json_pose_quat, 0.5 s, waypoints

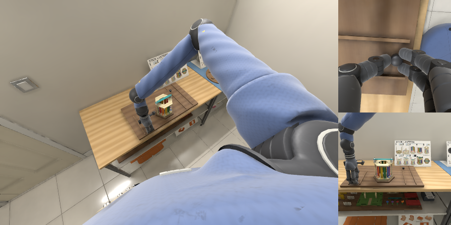R 587 -18 42, 1 0 -100, -96 -27 0, 12, tips 0 -18 176, 15 17 178, -15 17 178. Base. Head -20 55. Camera 126 -29 883, 53 -19 -82, -34 -94 0
{"arm": {"position": [0.587, -0.018, 0.042], "rotation": [0.000, -0.797, 0.604, -0.003], "gripper": 0.012, "thumb": [0.000, -0.018, 0.176], "index": [0.015, 0.017, 0.178], "middle": [-0.015, 0.017, 0.178]}, "base": [0.000, 0.000, 0.000], "head": [-0.346, 0.962]}

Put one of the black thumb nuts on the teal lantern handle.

{"arm": {"position": [0.587, -0.017, 0.064], "gripper": 0.000, "thumb": [0.000, -0.010, 0.174], "index": [0.015, 0.011, 0.176], "middle": [-0.015, 0.012, 0.177]}, "head": [-0.344, 0.961]}
